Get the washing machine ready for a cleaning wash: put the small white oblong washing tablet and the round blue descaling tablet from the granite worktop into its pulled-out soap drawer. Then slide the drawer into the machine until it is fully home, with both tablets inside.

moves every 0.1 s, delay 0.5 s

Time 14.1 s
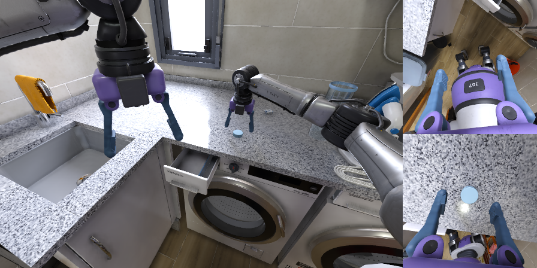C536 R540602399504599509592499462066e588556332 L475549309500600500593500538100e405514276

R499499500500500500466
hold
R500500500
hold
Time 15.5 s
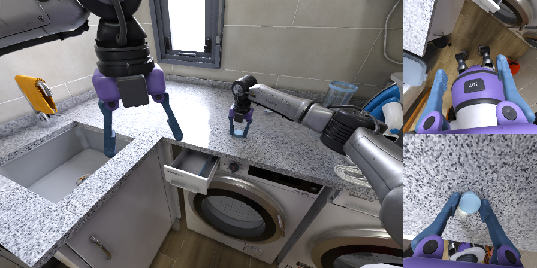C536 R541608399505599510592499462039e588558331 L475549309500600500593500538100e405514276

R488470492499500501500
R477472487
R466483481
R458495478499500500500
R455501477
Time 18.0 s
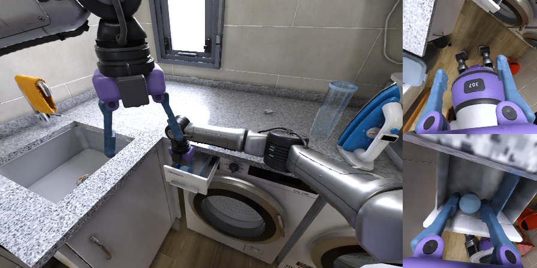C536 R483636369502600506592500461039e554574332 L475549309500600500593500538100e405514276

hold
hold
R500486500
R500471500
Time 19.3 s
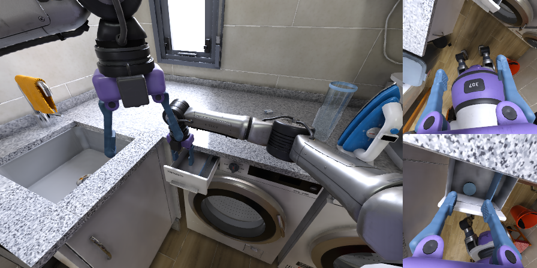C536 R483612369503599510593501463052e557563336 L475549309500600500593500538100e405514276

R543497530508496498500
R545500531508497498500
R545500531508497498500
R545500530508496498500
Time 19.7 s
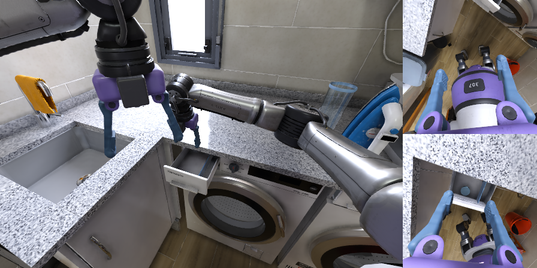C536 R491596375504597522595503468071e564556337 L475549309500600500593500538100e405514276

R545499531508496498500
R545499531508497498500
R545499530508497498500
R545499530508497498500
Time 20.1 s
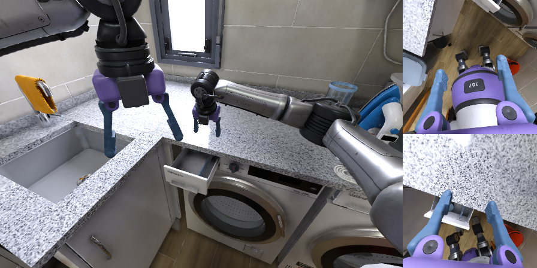C536 R511595388506594534597504474071e580554335 L475549309500600500593500538100e405514276

R545499531508496498500
R544500530508496499500
R545499530508497499500
R545498531509497498500
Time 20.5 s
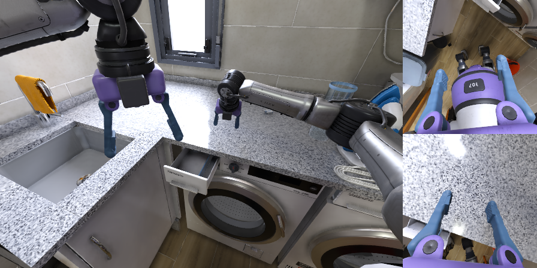C536 R531594402506589546598504480071e593553330 L475549309500600500593500538100e405514276

R545499531509496498500
R545499530508496498500
R544499530508497499500
R544498530508497499500
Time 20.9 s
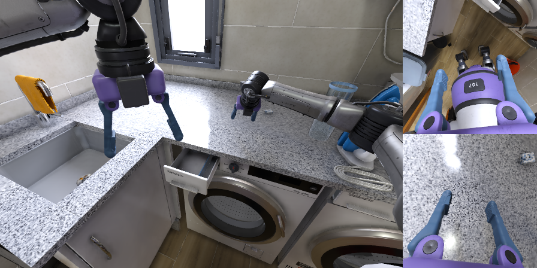C536 R551594415505583556599503486071e603553325 L475549309500600500593500538100e405514276

R543498529508496498500
R537499525508497498500
R528500520506498499500
R515500511
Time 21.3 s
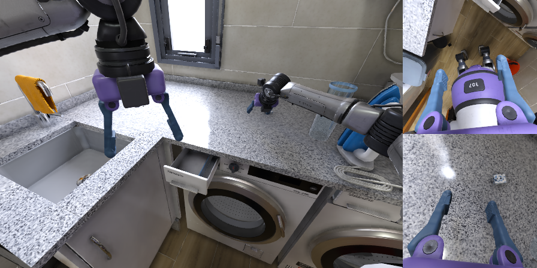C536 R572594429504575566600502492071e607553322 L475549309500600500593500538100e405514276

hold
R499499500501500500500
hold
hold
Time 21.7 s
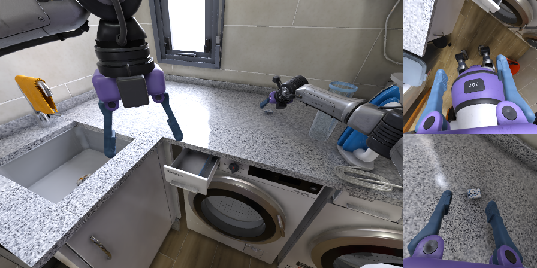C536 R588593440502567574600500497071e607554322 L475549309500600500593500538100e405514276

hold
hold
hold
R499501500
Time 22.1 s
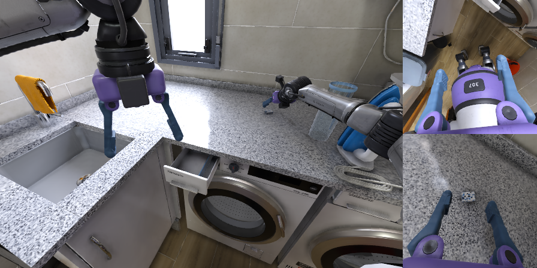C536 R590593441502566575600500497071e607554322 L475549309500600500593500538100e405514276

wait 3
R500509506500499500500
R501518512
R501523514499499500500
R501522513
R500518511
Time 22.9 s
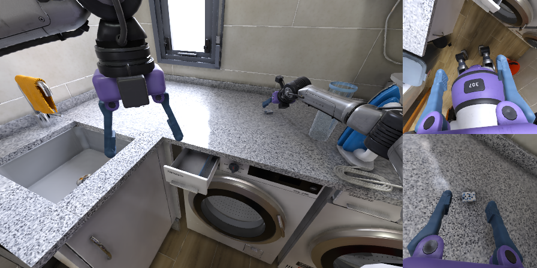C536 R589593441502566575600500497071e607554322 L475549309500600500593500538100e405514276

R500514508
R500508504
hold
hold
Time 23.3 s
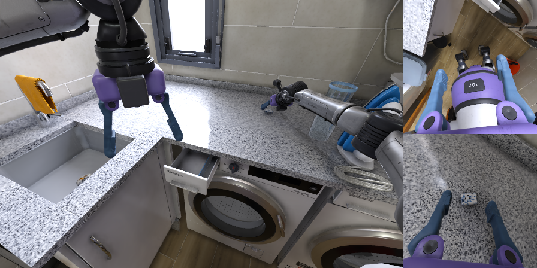C536 R590601446501567574600500499071e599558326 L475549309500600500593500538100e405514276

R500499500500500500460
R500500501500500500460
R500500501500500500460
hold
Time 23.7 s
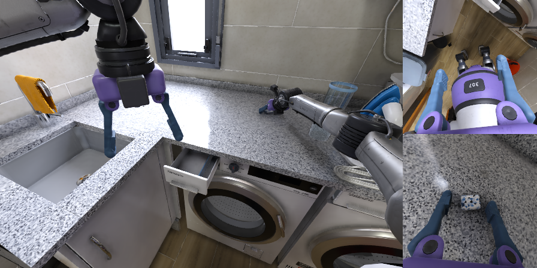C536 R590606449501567574600500499071e594559329 L475549309500600500593500538100e405514276

hold
hold
hold
R500500500500500500471
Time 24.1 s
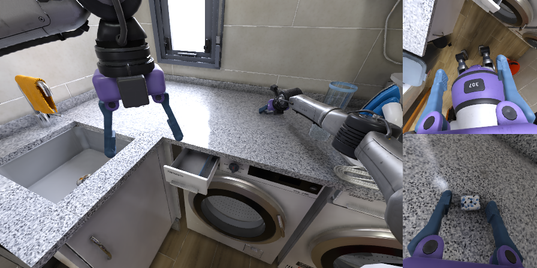C536 R590606449501567574600500499071e594559329 L475549309500600500593500538100e405514276

hold
hold
hold
hold
hold
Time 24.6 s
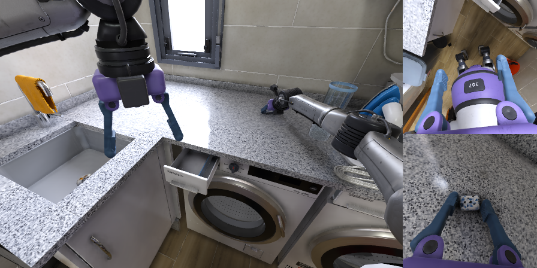C536 R589606449501567574600500499041e594559329 L475549309500600500593500538100e405514276

hold
R501501500
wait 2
R500490493499501500500
R498479485498502500500
R489473477496503501500
R477475471495504502500
R467485469495505501500
R460496470495505501500
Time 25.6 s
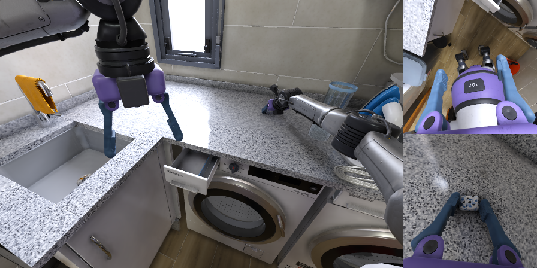C536 R590606449501567574600500499040e597558328 L475549309500600500593500538100e405514276

R456501472495504501500
R455501472495504501500
R455501472496504501500
R455501472496504501500
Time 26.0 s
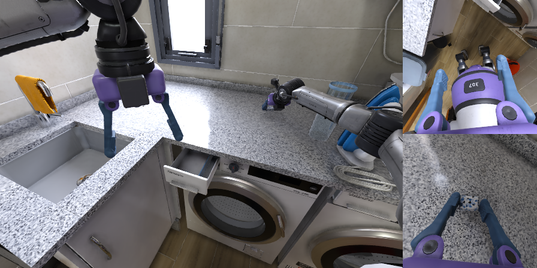C536 R583595438504571570600501493040e606553323 L475549309500600500593500538100e405514276

R455502472495504501500
R455502472495504501500
R455501472495504501500
R456501472496504501500
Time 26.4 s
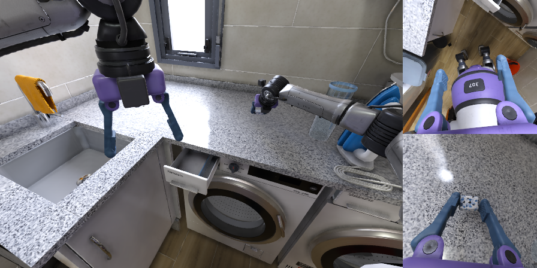C536 R563595425508576565599502486040e605554324 L475549309500600500593500538100e405514276

R456502471496504501500
R456502472495504501500
R456502472495504501500
R457502472496505500500
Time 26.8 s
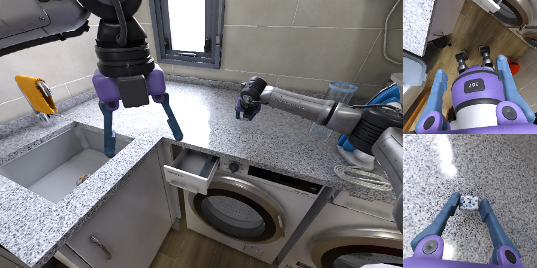C536 R544596412510580559598502480040e597555328 L475549309500600500593500538100e405514276

R457501472496504500500
R456501472495504501500
R456501472495504501500
R457503473496504501500
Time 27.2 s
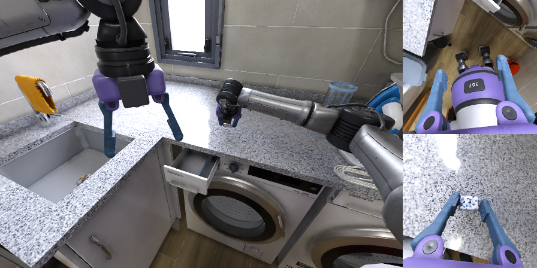C536 R524596400513584553596502474040e585556333 L475549309500600500593500538100e405514276

R460508474496504501500
R466516477496503501500
R478528485498502501500
R489539493
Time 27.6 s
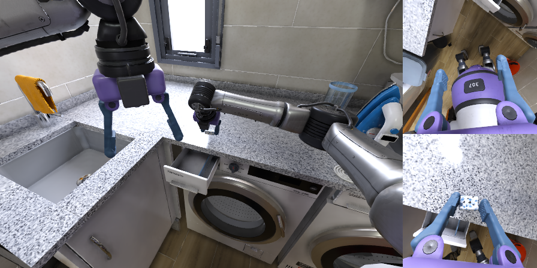C536 R504597387515587547594501467040e569557337 L475549309500600500593500538100e405514276

R496545498e496523494
R499546501e498523493
R502544506e499519494
R504540510500500500508e499516494
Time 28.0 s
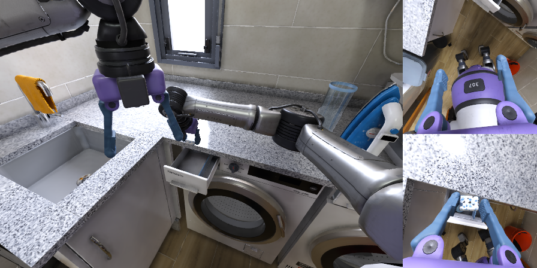C536 R488602377517590541593500462040e556561336 L475549309500600500593500538100e405514276

R505533510
R504526509
R502519505
R501513502500499501506
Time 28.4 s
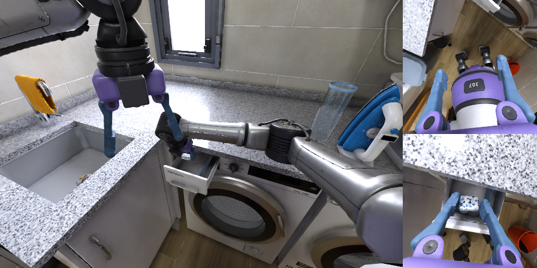C536 R486623376517590540592500461040e554570334 L475549309500600500593500538100e405514276

R500509500
R500507500500500500510
R500504500
hold
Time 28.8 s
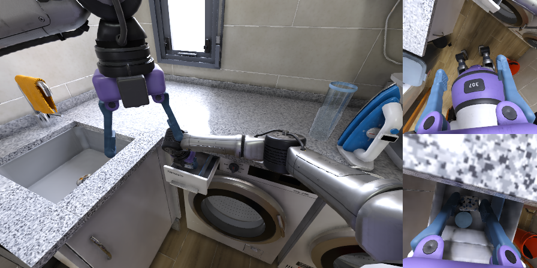C536 R488637380518590540592499461041e553575332 L475549309500600500593500538100e405514276

hold
hold
hold
R500500500
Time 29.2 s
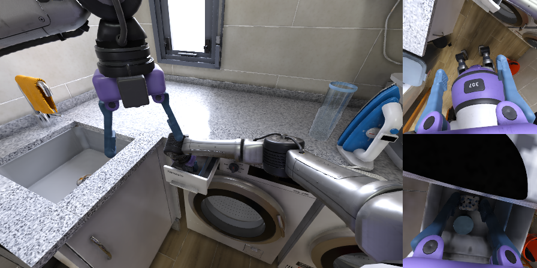C536 R488640381517590540592500462046e553576331 L475549309500600500593500538100e405514276

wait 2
R500488499
R498475497500500500460
R495465491501500500460
R493459484502500499460
R493458482505501497500
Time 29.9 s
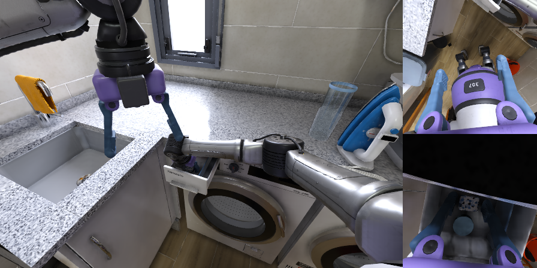C536 R488640381517590540592500462051e553576331 L475549309500600500593500538100e405514276

R493462480509501496500
R492474471511500495460e489477506
R492486462512500494476e482471506
R492496457513501494500e475473503
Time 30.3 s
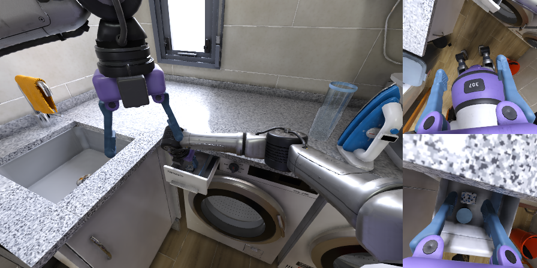C536 R486626376517589542593501462051e554570334 L475549309500600500593500538100e405514276

R492504457512501495500e466480498
R494516468511500495500e466486495
R497527481511500495500e465493492
R500535494511501495500e468502490
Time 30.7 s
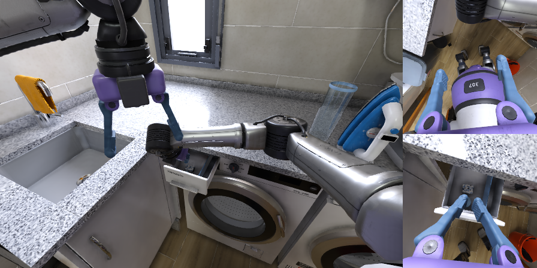C536 R483613364523580556593500462000e550561336 L475549309500600500593500538100e405514276

R502536503510501495500e474510489
R505525511506500497500
R507512516
R507504517
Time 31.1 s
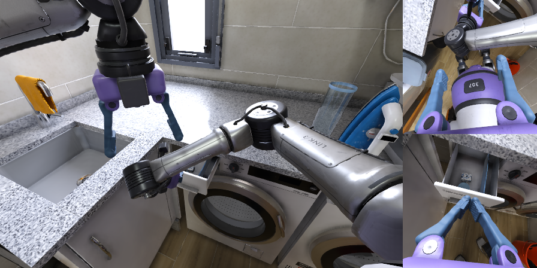C536 R480620350528566570592500462000e535554334 L475549309500600500593500538100e405514276

R507501517
R510500523
R513500530
R515500534
